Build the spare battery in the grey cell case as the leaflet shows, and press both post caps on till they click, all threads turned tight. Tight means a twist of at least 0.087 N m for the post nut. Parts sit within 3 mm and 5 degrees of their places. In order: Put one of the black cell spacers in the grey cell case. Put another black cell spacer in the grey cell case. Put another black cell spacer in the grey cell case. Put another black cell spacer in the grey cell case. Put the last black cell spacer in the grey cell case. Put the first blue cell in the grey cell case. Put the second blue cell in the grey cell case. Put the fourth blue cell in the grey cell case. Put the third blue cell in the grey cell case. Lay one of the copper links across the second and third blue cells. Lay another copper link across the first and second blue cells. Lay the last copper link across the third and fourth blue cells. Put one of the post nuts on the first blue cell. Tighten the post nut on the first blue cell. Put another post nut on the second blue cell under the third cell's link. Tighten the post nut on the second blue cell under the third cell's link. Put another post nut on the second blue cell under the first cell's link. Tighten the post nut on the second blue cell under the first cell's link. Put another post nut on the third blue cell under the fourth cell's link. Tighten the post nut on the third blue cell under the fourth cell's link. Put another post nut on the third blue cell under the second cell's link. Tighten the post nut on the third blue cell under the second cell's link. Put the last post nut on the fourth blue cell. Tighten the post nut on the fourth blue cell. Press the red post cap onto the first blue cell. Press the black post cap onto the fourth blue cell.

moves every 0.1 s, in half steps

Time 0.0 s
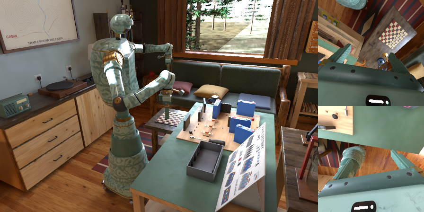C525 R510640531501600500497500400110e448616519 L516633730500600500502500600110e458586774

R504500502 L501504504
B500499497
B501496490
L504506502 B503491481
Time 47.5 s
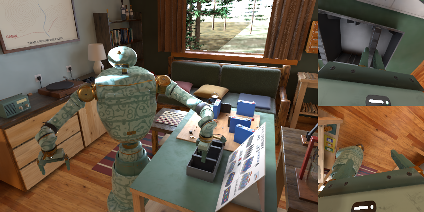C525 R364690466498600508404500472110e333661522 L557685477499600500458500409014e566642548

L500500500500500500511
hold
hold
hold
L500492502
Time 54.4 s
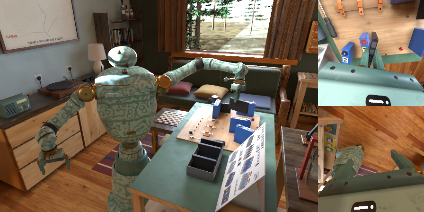C525 R364690466497600508404500472110e333660522 L626645578500600500572500569014e568588623

L441498412500562500500
L432500401500570500500e519524480
L431500396500572502500e526532469
L431500396500572502500e529538461
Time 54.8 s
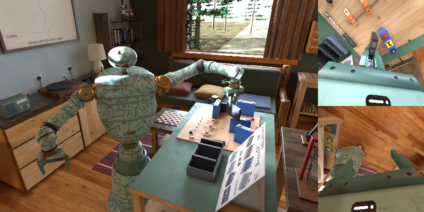C525 R364690466497600508404500472110e333661522 L612644557500600500597500525014e571592619

L431502394500574500500e535548448
L431506396500572500500
L431510396500574500500
L433516397500572502500
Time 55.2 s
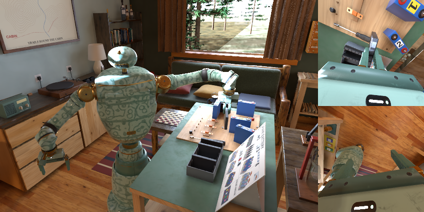C525 R364690466497600508404500472110e333660522 L598646535500600501596500472014e579604606

L433518397498572502500e522610390
L431518394498572500500e510576390
L429516394500572500500e500542391
L431514396500572500500e493518394
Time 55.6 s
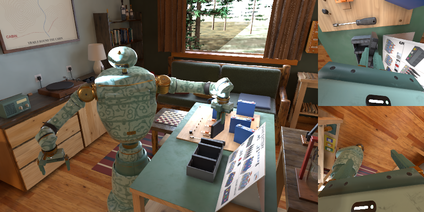C525 R364690466497600508404500472110e333661522 L583650513500600501569501427014e582621583

L429516394498574500500e488506402
L431518396498572500500e482502403
L433518397498572502500e476500404
L433518397498572502500e466504401
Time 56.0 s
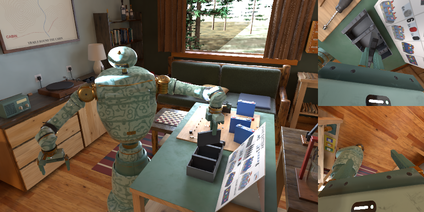C525 R364690466497600508404500472110e333661522 L568653491500600501522501402014e578622561

L433516397498570500500e456508400
L431516396498572500500e445516398
L437518407498566500500e441520410
L448520421498556500500e445514426
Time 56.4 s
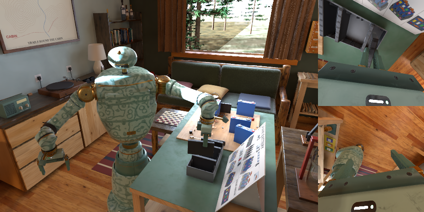C525 R364690466497600508404500472110e333660522 L555657470500600501472501404014e567624540

L464528447498538500500e460516452
L480538469498522502500
L494546487498508502500
L499546496
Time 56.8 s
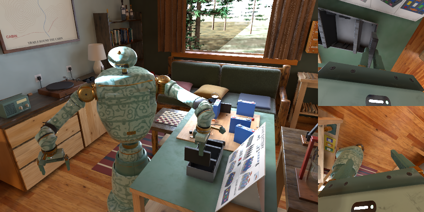C525 R364690466497600508404500472110e333661522 L551665464500600500459500409014e560628533

L500528500500500500500
hold
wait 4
L500500502
hold
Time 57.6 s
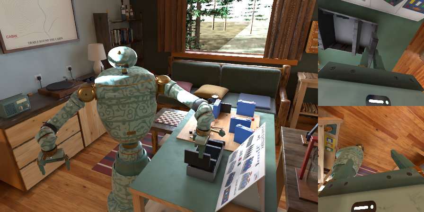C525 R364690466498600508404500472110e333661522 L550667464500600500459500409014e560631534

hold
hold
L511498495
L521498491
L524498489500502502500
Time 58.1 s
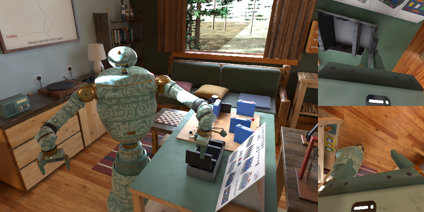C525 R364690466498600508404500472110e333661522 L553667463500600501459500409014e559630533

L519498490
L513498496500500500500
hold
hold
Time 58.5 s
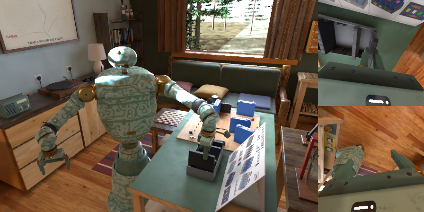C525 R364690466498600508404500472110e333661522 L555667461499600501458500409014e558630532

hold
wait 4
L498498500502500500500
L498502500
L500506502
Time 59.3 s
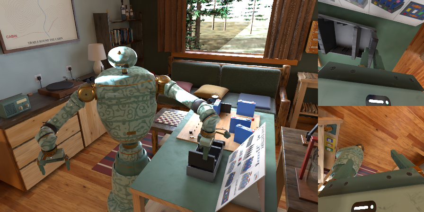C525 R364690466498600508404500472110e333661522 L555668461499600502458501409014e558630531

L500508502
L500510502
L500510500
L500510500
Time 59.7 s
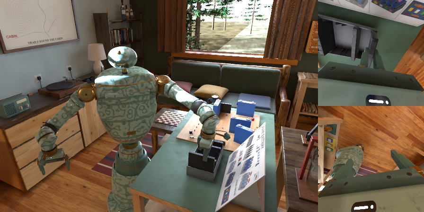C525 R364690466498600508404500472110e333661522 L555670461499600502458501409014e558631532

L500510500
L500510502
L500508502
L500508502
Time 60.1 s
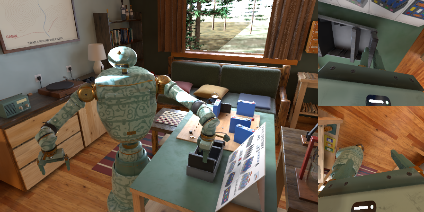C525 R364690466498600508404500472110e333661522 L555672461499600502458501409014e558632532

L500510500
L498510500
L500510502
L500510502
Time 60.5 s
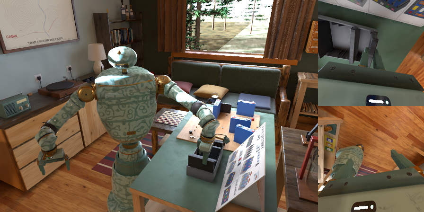C525 R364690466498600508404500472110e333661522 L555675462499600502458501409014e557634532

L500510500
L500510500
L500510502
L500510502
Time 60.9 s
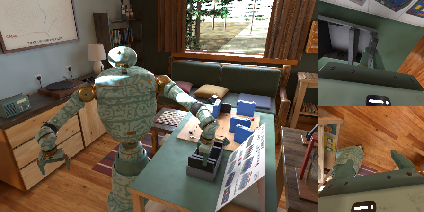C525 R364690466498600508404500472110e333661522 L555677461499600502458501409014e557635532

L500508502
L500508500
L500510500
L500510500
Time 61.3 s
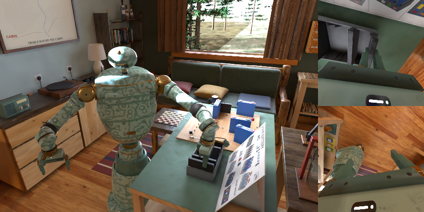C525 R364690466498600508404500472110e333661522 L555679461499600502458501409014e557636532

L500510502
L500510502
L500510502
L500508500
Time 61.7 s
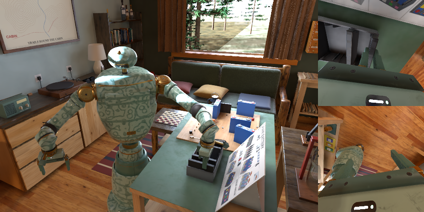C525 R364690466498600508404500472110e333661522 L555682462499600502458501409014e557638533

L500508500
L500510500
L500510502
L500506502
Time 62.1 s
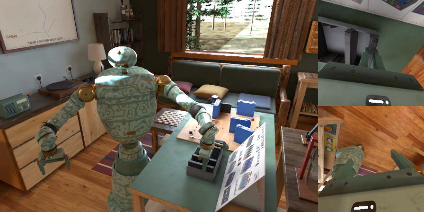C525 R364690466498600508404500472110e333661522 L555684461499600502458501409014e556639533

L500504500
L500504500
L500504502
hold
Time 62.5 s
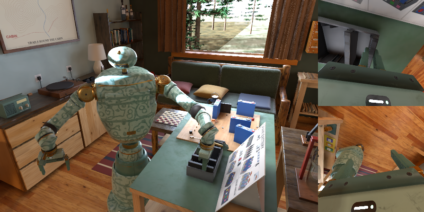C525 R364690466498600508404500472110e333661522 L555684461500600501458501409014e556639533

hold
L500500500500500500500
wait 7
L500500500500500500511
hold
hold
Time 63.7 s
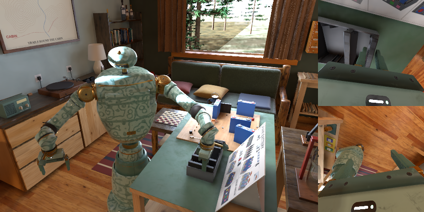C525 R364690466498600508404500472110e333661522 L555684461500600501458501409025e556639533

L500498502
L500492502
L500474502500500502500
L501454504
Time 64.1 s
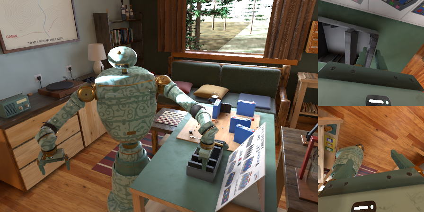C525 R364690466498600508404500472110e333661522 L555682461499600501458501409025e556638533

L510448513500494500500
L521456527500486500510
L536468547500474500500
L554478569500462500500
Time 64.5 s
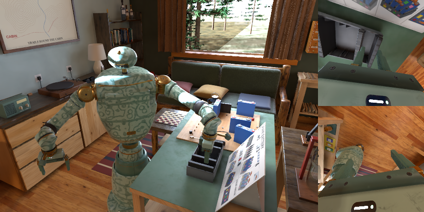C525 R364690466498600508404500472110e333661522 L559673467500600501468500405035e563634538

L567484589502450500500
L572484602502444502500
L571486606502444502500
L573486610502444500500
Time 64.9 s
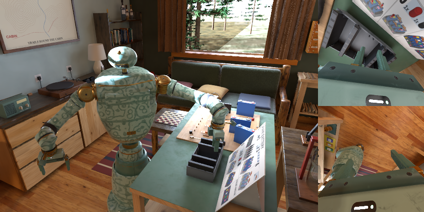C525 R364690466498600508404500472110e333661522 L574670486499600500505500400035e575630558

L571484610500442500500
L567484609500442502500
L564484611502442502500
L562486615502442500500
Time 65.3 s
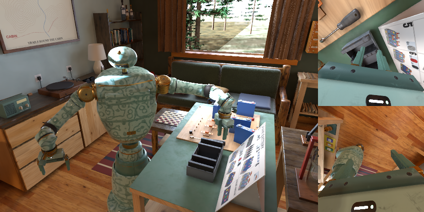C525 R364690466498600508404500472110e333661522 L588667509499600499544500410035e581622581

L560486617502442500500
L556484616500444500500
L555484618500444500500
L550484615502444502500
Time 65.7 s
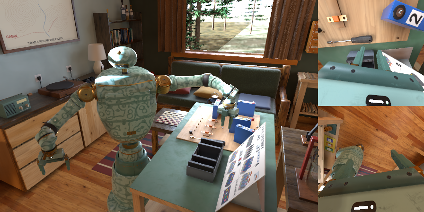C525 R364690466498600508404500472110e333661522 L600664533500600499577500436035e580610604

L549484617502442502500
L547486619500444500500
L543488620500444500500
L541490622500444500500
